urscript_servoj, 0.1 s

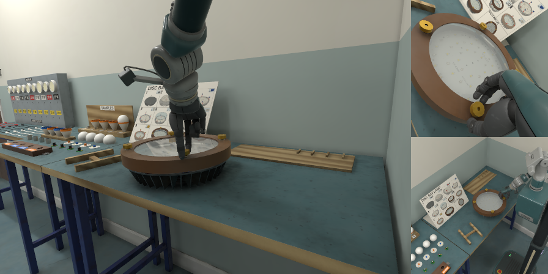R joints 39 84 -85 126 24 -28 48, 355 -241 103, -1 0 -100, 88 48 -1, 32, tips 15 23 124, 24 71 125, 7 70 125, -10 39 63, -22 39 57. Torso joints 820. Base. Camera -85 -577 249, 83 52 -21, 52 -85 -5
servoj([0.6853, 1.4643, -1.4844, 2.2059, 0.4235, -0.4877, 0.8310])
rq_move(170)
set_thumb([0.015, 0.023, 0.124])
set_index([0.024, 0.071, 0.125])
set_middle([0.007, 0.070, 0.125])
set_ring([-0.010, 0.039, 0.063])
set_little([-0.022, 0.039, 0.057])
set_torso([0.820])
set_base([0.000, 0.000, 0.0000])

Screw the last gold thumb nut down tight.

servoj([0.7583, 1.4727, -1.5323, 2.1570, 0.7323, -0.3855, 0.4123])
rq_move(171)
set_thumb([0.016, 0.023, 0.124])
set_middle([0.006, 0.070, 0.125])
set_ring([-0.010, 0.039, 0.064])
set_little([-0.021, 0.039, 0.058])
set_base([0.000, 0.000, 0.0002])
